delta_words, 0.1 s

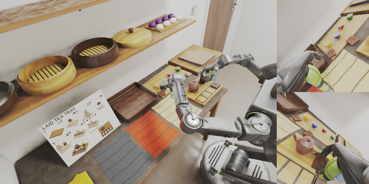R 461 814 1030, -1 100 0, -69 -1 72, 51, tips 15 13 124, 23 79 125, 6 79 125, -10 43 56, -22 42 51. L 131 796 875, 0 100 -1, 46 0 -89, 96, tips 15 12 123, 24 -106 124, 7 -106 126, -10 -40 66, -22 -39 59. Base. Camera 939, -7 66 75, 99 11 0

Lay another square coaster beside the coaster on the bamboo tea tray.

R right 29 down 13 near 25 tipnear 1 tipright 1 close 15t501518497i499491499m500490498r500500500l501499500 L up 1 tipaway 0t500500500i500500501m500500500r500500499l500500500 B500500500
